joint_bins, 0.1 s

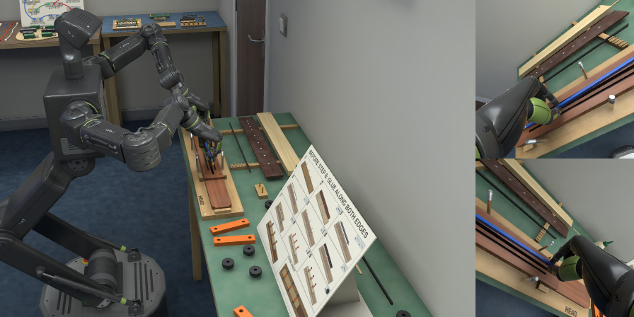R joints 100 59 -93 129 -119 82 -110, 443 -211 83, 0 -8 -100, 100 1 0, 0, tips 16 40 124, 17 55 126, 6 45 63, -10 42 56, -22 41 51. L joints 112 35 -112 125 61 -70 99, 444 75 62, 0 -8 -100, -100 1 0, 0, tips 15 -39 124, 16 -54 125, 7 -45 63, -10 -42 56, -22 -42 51. Torso joints 336. Base. Camera 242 -1708 916, 17 86 -48, 98 -19 0

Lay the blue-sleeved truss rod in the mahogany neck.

128 127 128 128 128 128 128 0 128 128 128 128 128 128 128 128 128 128 128 128 128 128 128 128 129 128 129 128 128 128 0 128 134 130 127 122 131 128 128 128 128 128 128 128 128 128 128 128 128 128
